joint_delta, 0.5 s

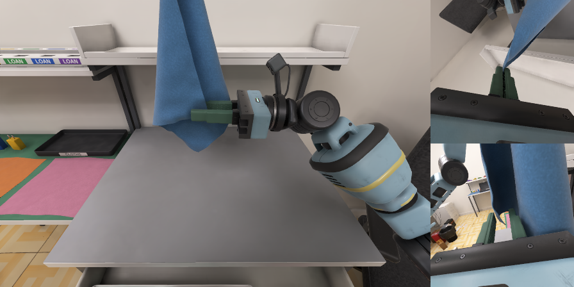R joints 96 25 -43 99 114 -46 -39, 550 30 396, 4 100 1, 100 -4 0, 26. L joints 149 12 -37 57 86 -99 -155, 585 57 648, 39 -68 -62, 59 70 -39, 2. Torso joints 267. Base. Head 0 36. Camera 243 0 542, 81 0 -59, 0 -100 0

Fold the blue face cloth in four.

L500500500500500500500498 E500501
